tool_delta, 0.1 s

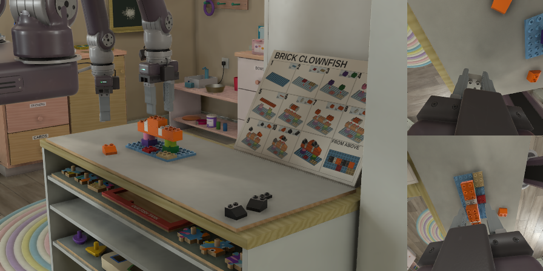R -118 338 1590, 0 100 0, -76 0 -65, 46. L -294 399 1779, 0 100 1, 18 0 -98, 31. Base. Camera 472, 0 25 97, 100 1 0

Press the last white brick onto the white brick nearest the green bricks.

R555519491500500499500 L537554462499500528470 B500500500
